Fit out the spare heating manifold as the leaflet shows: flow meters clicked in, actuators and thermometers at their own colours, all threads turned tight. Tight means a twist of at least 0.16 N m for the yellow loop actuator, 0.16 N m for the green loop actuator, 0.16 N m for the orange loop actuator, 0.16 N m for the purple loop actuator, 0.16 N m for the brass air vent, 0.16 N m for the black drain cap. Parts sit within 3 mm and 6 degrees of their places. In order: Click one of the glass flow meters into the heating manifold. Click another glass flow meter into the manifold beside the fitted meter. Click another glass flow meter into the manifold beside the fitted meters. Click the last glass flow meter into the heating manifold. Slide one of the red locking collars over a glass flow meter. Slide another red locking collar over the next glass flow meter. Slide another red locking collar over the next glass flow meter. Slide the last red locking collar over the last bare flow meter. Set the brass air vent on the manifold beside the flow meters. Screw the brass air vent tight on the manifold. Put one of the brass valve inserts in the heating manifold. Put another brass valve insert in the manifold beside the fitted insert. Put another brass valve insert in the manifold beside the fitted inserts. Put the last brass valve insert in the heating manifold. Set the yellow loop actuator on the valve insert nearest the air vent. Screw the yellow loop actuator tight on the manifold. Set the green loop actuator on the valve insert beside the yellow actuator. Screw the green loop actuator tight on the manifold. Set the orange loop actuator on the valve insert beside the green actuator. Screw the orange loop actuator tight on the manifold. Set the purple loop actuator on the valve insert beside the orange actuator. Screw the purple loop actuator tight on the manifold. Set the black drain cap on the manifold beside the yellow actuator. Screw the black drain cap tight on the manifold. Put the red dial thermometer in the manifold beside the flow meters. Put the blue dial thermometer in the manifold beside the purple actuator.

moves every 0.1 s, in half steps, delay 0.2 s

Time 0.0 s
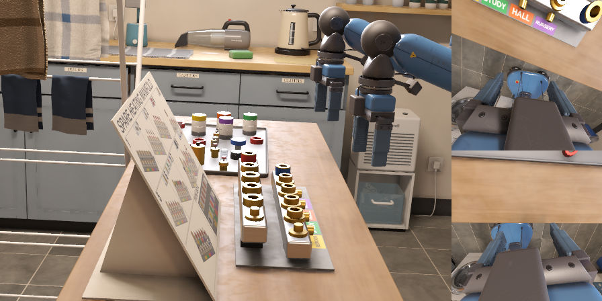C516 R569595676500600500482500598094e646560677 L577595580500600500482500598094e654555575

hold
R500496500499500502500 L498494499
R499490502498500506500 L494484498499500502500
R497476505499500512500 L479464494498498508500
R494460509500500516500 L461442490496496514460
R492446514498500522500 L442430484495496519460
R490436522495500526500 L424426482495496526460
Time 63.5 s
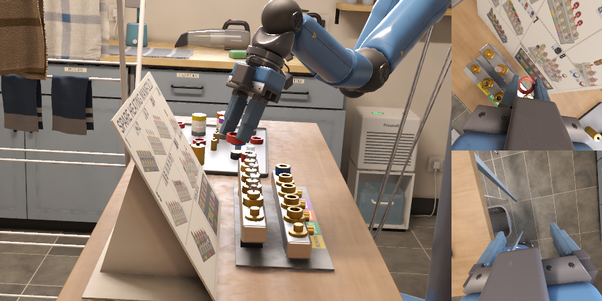C516 R524602810466594501502500600094e607592789 L510581547467590471433500574034e580557619

L526528446498486500500
L516518469498492500500
L507508488
hold
L500500500
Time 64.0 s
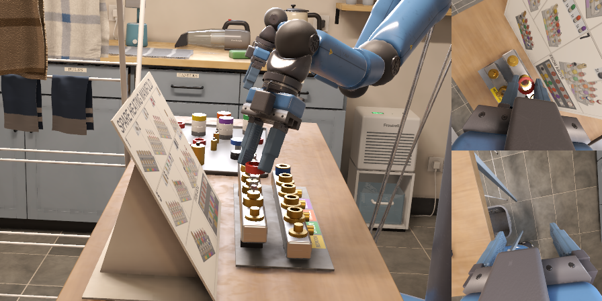C516 R524602810466594501502500600094e607592789 L517588531472590467424500564034e583551612

hold
L500498500
hold
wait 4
L500510500
L500522500
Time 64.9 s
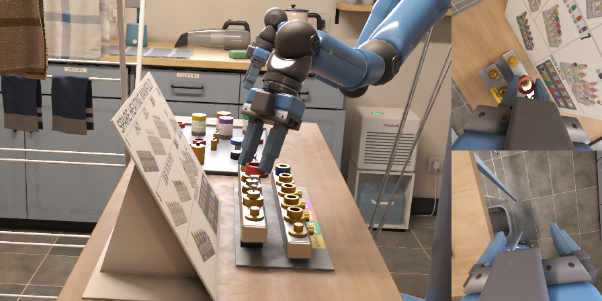C516 R524602810466594501502500600094e607592789 L517588531472590466424500565034e583551612

L500526500
L500524500
L500524500
L500522500
L500518500
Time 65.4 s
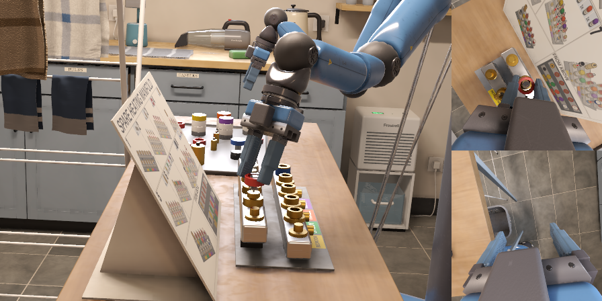C516 R524602810466594501502500600094e607592789 L517594531472590466424500565034e583552613

L500512500
L502510502
L502510502
L500508500
L500506500
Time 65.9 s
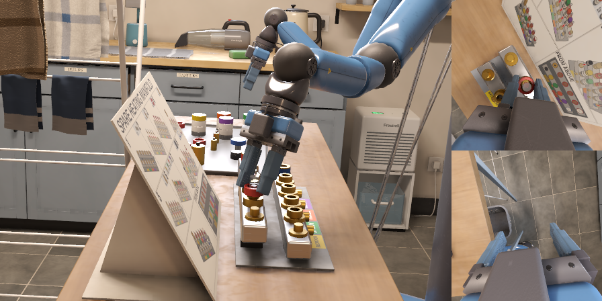C516 R524602810466594501502500600094e607592789 L517598531471590466424500564034e583553613

hold
hold
hold
L500500500500498500513
hold
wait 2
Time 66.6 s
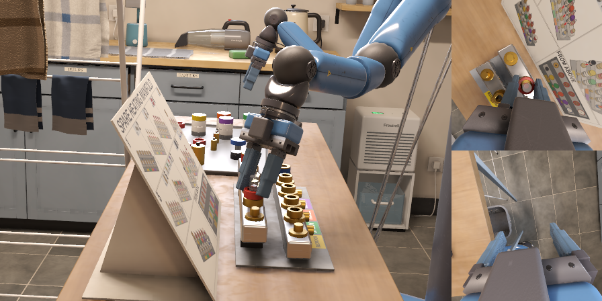C516 R524602810466594501502500600094e607592789 L517600531472590466423500564034e583553613

hold
hold
hold
hold
L502490500
L502476502
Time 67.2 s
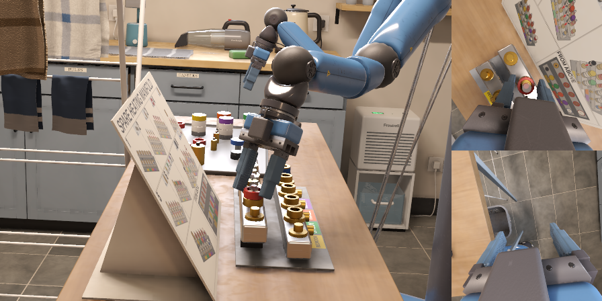C516 R524602810466594501502500600094e607592789 L517600531472590466423500564047e583553613

L502454504500502500500
L501438512
L502446532500506500500
L502468554502510498503
L503486578502516498500
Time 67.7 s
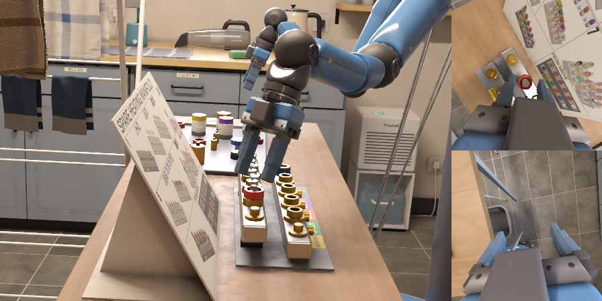C516 R524602810466594501502500600094e607592789 L517590532471590466424500565047e583553613

L504496596502520498500
L505502609502520498500
L505502613502520498500
L505502613502522498500
L505502613502522498500
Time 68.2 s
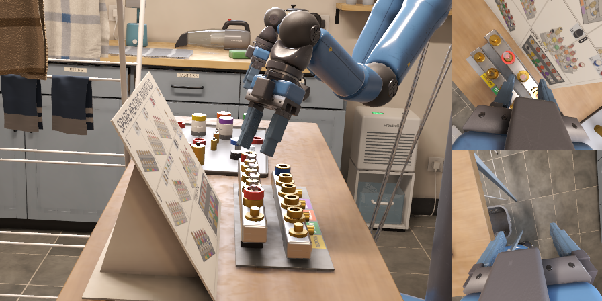C516 R524602810466594501502500600094e607592789 L518586554468590472434500575050e586567624

L505502613502522498500
L505502611502522498500
L505502611500522500500
L505502613500522500500
L505504613500522500500
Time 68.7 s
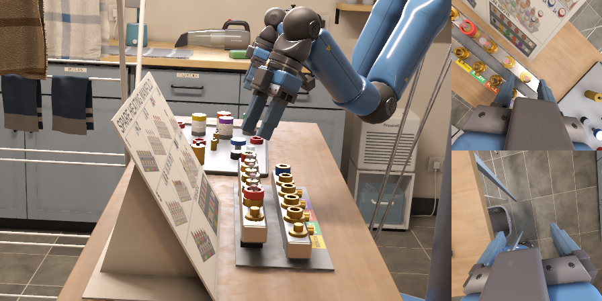C516 R524602810466594501502500600094e607592789 L519586585464591479451500587050e591579639

L505508613500522500500
L505514613502522500500
L505518611502520498500
L505524611502520498500
L505528611500522498500
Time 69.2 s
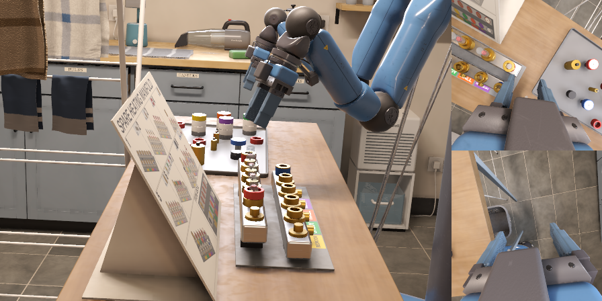C516 R524602810466594501502500600094e607592789 L521588616460590486469501595050e597587654

L507532609500522498500
L507534607502522496500
L507536607502520496500
L507538607502520496500
L507538605502520494500
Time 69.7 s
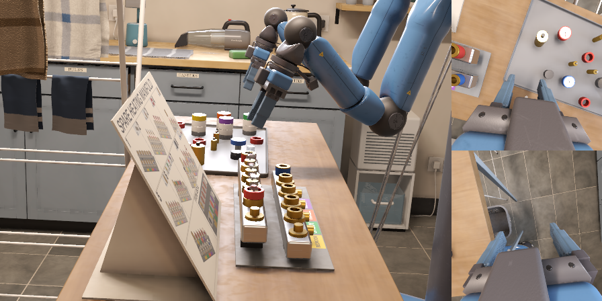C516 R524602810466594501502500600094e607592789 L523595646460592494489501599050e606592666

L507536605502520494500
L507532607502522496500
L507530607500522496500
L507524607500520498500
L505520601502520498500
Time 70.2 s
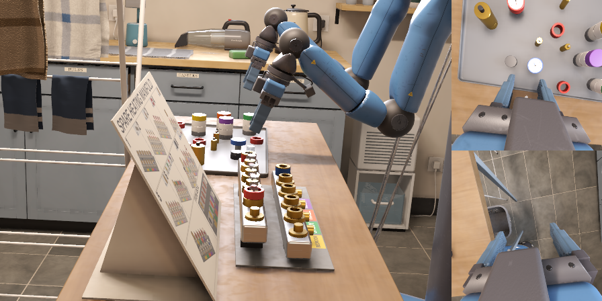C516 R524602810466594501502500600094e607592789 L524605675464593503508500600050e613594673

L505514582502516498500
L504508562500512500500
L501504538500508500500
L501500516
L500500506502502500500
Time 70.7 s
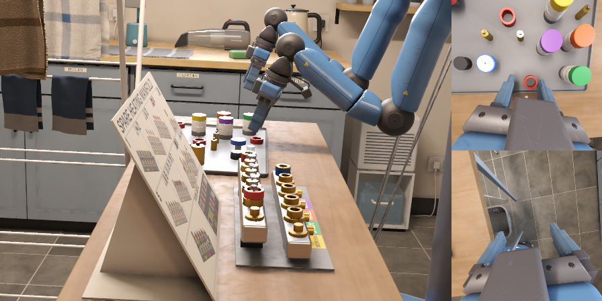C516 R524602810466594501502500600094e607592789 L526610700466594507524501597050e613594678

hold
hold
hold
hold
hold
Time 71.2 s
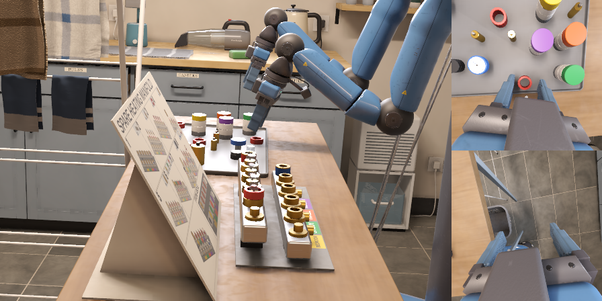C516 R524602810466594501502500600094e607592789 L526611702467594509526500597050e613594678

hold
L502502498
L504506498
L504518498
L502530500
L500534500
L500530500
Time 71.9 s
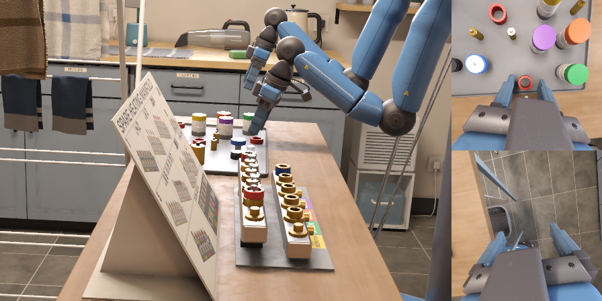C516 R524602810466594501502500600094e607592789 L526614702467594509526500597050e615594678

L500522500
L502512500
hold
hold
L500498500500500500460
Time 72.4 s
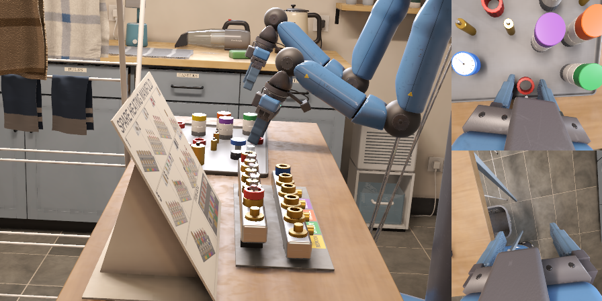C516 R524602810466594501502500600094e607592789 L527620702467594509526500597050e617595677

L500500500500500500460
L500500500500500500460
L500500498500500500460
hold
hold
hold
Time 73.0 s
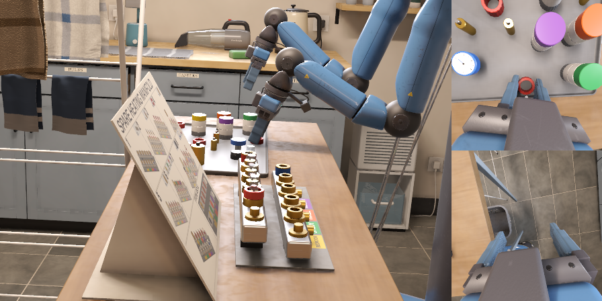C516 R524602810466594501502500600094e607592789 L527620701467594509526500597035e618595677

hold
L500490496
L499476488500498500500
L496452468502492502500
L495434448502488506500
L493426429501486512500
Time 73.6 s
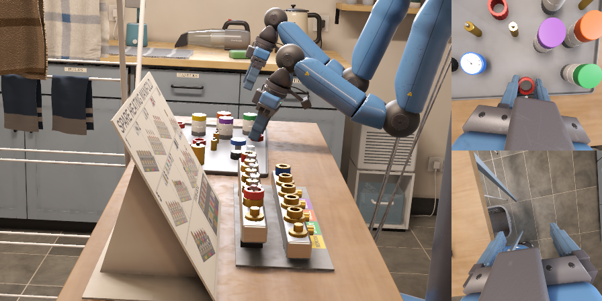C516 R524602810466594501502500600094e607592789 L526616699466594509524500597034e617595677

L490428415501484518500
L488430409501482518500
L490432409499482518500
L490432409497482514500
L490436407497482508500
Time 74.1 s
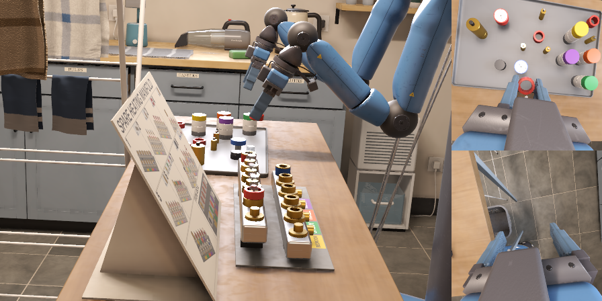C516 R524602810466594501502500600094e607592789 L524596678453588504510500600034e615594674

L490444403498480504500
L493456397498480502500
L493474393498478502500
L493492389498478500500
L493500387498478498500
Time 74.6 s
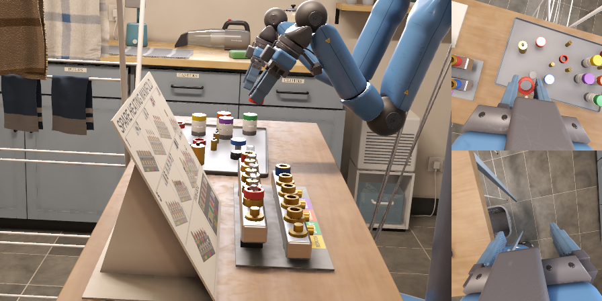C516 R524602810466594501502500600094e607592789 L522582651448585494492502600034e605592668

L493500387498478498500
L493500387500478496500
L493500389500476496500
L495500389500476494500
L495500389502478494500
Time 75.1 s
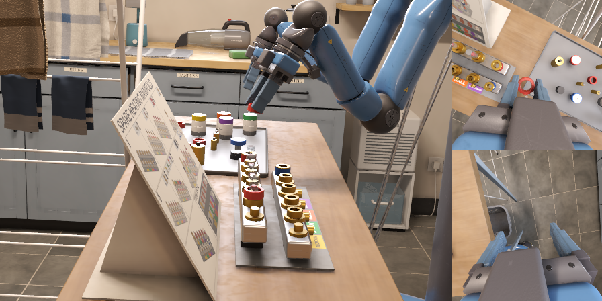C516 R524602810466594501502500600094e607592789 L520581620452586484472502596034e599588657

L495500389505478492500
L495502389507478492500
L495502391507478490500
L495500391507478490500
L495500391507478490500
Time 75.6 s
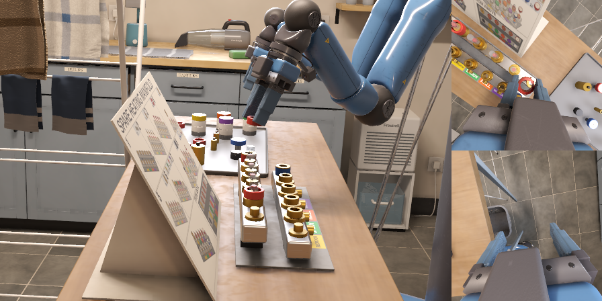C516 R524602810466594501502500600094e607592789 L519582590462590479452501588034e591580642

L495504391507478492500
L495512393504478494500
L495518399502480496500
L493524417500484500500
L494526437498488502500
